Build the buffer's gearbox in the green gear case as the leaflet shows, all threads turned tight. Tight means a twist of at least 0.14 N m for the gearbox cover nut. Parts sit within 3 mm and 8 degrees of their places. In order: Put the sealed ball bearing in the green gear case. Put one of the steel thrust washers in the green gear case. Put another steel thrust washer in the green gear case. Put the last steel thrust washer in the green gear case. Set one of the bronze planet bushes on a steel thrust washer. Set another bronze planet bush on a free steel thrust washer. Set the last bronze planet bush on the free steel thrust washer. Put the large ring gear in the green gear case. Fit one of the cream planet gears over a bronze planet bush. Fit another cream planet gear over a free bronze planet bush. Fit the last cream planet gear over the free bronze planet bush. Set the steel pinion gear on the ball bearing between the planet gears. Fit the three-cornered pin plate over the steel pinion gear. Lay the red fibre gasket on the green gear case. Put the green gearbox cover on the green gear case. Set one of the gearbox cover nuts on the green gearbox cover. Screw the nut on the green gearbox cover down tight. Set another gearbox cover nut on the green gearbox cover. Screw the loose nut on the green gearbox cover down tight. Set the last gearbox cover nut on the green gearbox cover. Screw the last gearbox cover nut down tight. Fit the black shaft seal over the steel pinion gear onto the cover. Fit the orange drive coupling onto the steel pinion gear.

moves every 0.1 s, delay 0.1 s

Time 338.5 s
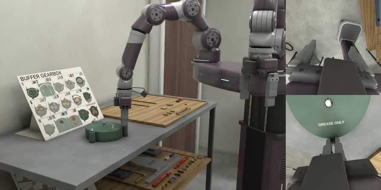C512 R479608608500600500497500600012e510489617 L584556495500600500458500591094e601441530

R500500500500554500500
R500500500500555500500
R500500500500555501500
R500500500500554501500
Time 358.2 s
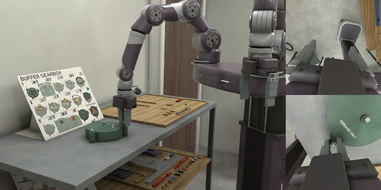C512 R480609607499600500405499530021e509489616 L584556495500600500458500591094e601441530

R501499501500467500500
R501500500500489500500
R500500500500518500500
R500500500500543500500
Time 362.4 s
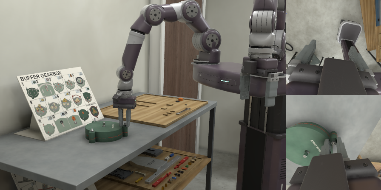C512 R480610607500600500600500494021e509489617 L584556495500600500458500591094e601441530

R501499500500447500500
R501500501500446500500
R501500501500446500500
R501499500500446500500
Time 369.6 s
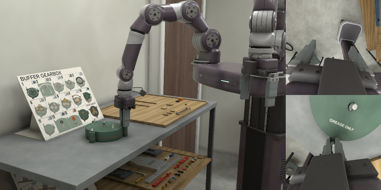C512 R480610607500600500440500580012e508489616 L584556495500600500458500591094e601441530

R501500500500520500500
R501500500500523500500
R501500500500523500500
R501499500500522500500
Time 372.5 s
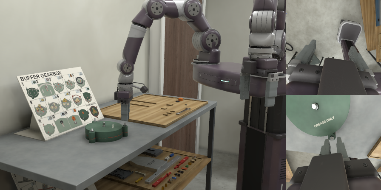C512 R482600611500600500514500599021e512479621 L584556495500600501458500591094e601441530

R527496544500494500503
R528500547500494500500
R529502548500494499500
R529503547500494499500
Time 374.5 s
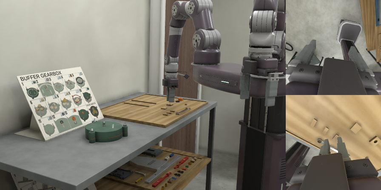C512 R542604713499600499469501595024e553483691 L584556495500600500458500591094e601442530

R529503547501494499500
R528503546501494499500
R528503546501494499500
R528504546501494500500
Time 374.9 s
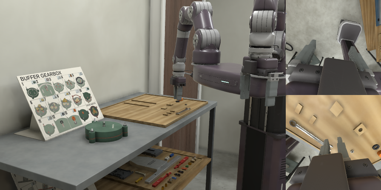C512 R553605731499600499461501592024e560487697 L584556495500600500458500591094e601442530

R527505544501495500500
R522506537501494499500
R516507526501494499500
R508504513
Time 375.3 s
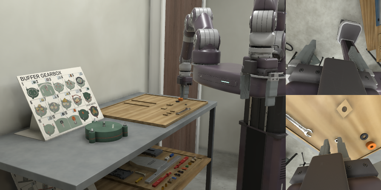C512 R564608750500600498453501588024e567497705 L584556495500600500458500591094e601442530

R502500504
R500499500
R500499499501500500500
hold
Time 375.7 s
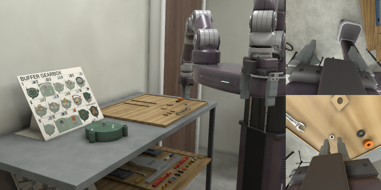C512 R566609753500600499451501587024e568500707 L584556495500600500458500591094e601442530

R500501499
R501512497501498500500
R502521495501497500500
R502519496500498500500
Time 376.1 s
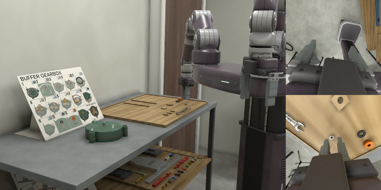C512 R566613753500600500449500586024e569504707 L584556495500600500458500591094e601442531

R501512498
R500507499
R500504499
R500502499
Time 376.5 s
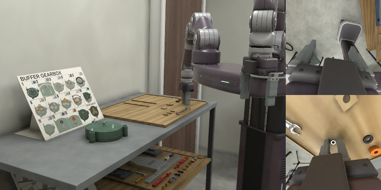C512 R567618752500600500448500585024e569508708 L584556495500600500458500591094e601442531

hold
hold
R500499499501500500483
hold
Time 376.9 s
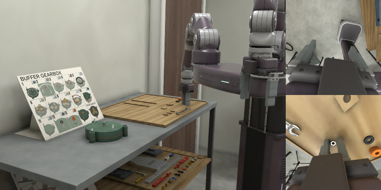C512 R567619752500600500448500585024e569508708 L584556495500600500458500591094e601442531

R500499499500500500500
hold
R499498499
R499494499
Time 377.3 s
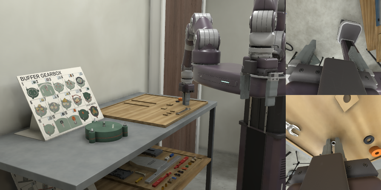C512 R567619752500600500448500585012e569508708 L584556495500600500458500591094e601442531

R500489499
R500483499
R500480498
R500486499
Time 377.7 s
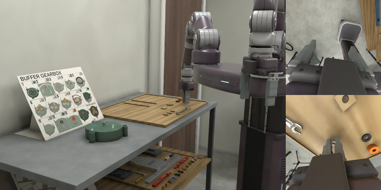C512 R567615752500600501448499585012e569504707 L584556495500600500458500591094e601442531

hold
R500499499
hold
hold
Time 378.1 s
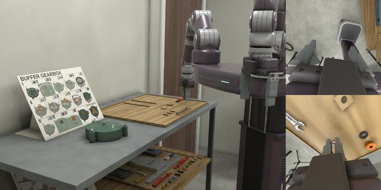C512 R567611752500600500448500585012e569501707 L584556495500600500458500591094e601442531

hold
hold
R499498498
hold
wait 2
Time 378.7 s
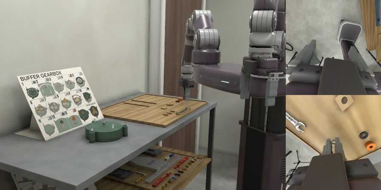C512 R567611752500600500448500585012e569501707 L584556495500600500458500591094e601442531

R491498489500496500500
R480497478500492500500
R471496468500491500500
R465495463500491500500
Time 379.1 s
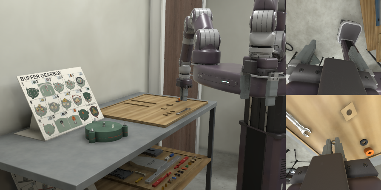C512 R561611746500600501442500581012e566498705 L584556496500600500458500591094e601442531

R463494461499491500500
R463495461499491501500
R464495461499491501500
R464495461499491500500
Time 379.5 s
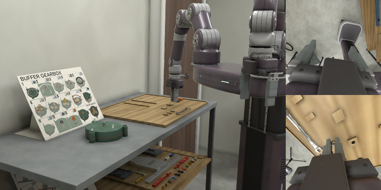C512 R545609729500600501431500573012e555491698 L584556495500600500458500591094e601442531

R464495462500491500500
R464496462500491501500
R464496461499492501500
R464495462499492501500
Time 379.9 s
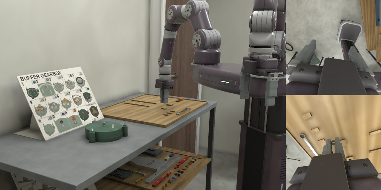C512 R527607710500600501421500561012e540485687 L584556495500600500458500591094e601442531

R464495462499491501500
R463495462499491500500
R464495462499491500500
R464495462499491501500
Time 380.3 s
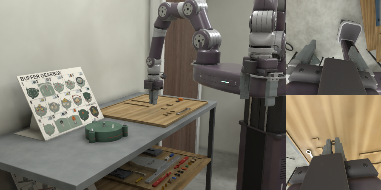C512 R512605696501600501414500551012e531483679 L584556495500600500458500591094e601442531

R463496462499491501500
R463496462500491501500
R464496462500491501500
R464495462499492500500
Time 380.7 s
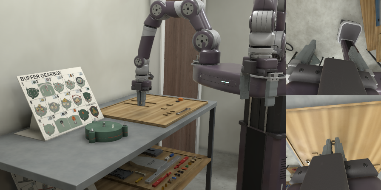C512 R494603677500600501407499537012e519482663 L584556495500600500458500591094e601442531

R463495462499492500500
R463495462499491501500
R464495463499491501500
R463495462499491501500
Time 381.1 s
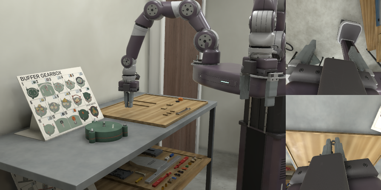C512 R480602662500600501404500526012e513483654 L584556495500600500458500591094e601442531

R463495462499491501500
R464496463499491500500
R463496462499491500500
R463496462500491501500
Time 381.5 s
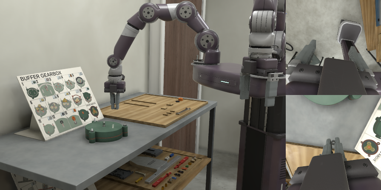C512 R464600645500600500401500513012e506486643 L584556495500600500458500591094e601442531

R463496462500491501500
R465497464499491501500
R471500470499491501500
R479502478499492501500
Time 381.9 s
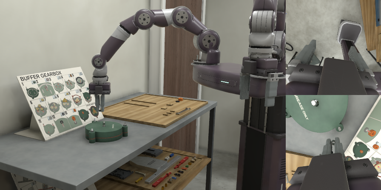C512 R447599627500600500400500497012e499496631 L584556495500600500458500591094e601442531

R488501489
hold
R501499500
R501499500500499500500
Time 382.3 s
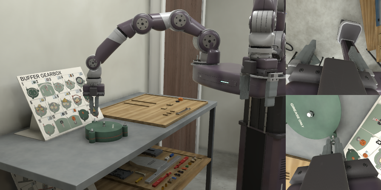C512 R444600625499600500400499494012e498498629 L584556495500600500458500591094e601442531

hold
hold
hold
hold
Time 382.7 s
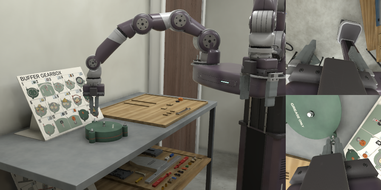C512 R444600624500600500400500493012e498499629 L584556495500600500458500591094e601442531

R502499501
R502499502
hold
hold
hold
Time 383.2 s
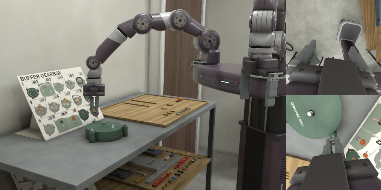C512 R444600625500600500400500493012e498498629 L584556495500600500458500591094e601442531

R502509501
R502518502500501500500
R501514501
R501506500
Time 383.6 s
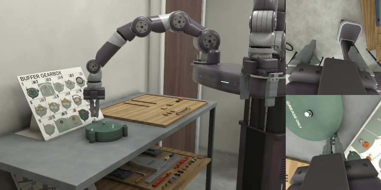C512 R444605625500600500400500493012e497502630 L584556495500600500458500591094e601442531

R501502500
R502501500
R501501500
R501501500
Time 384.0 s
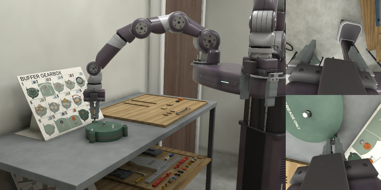C512 R444606625500600500400500493012e497503629 L584556495500600500458500591094e601442531

R501502500
R501503500
hold
hold
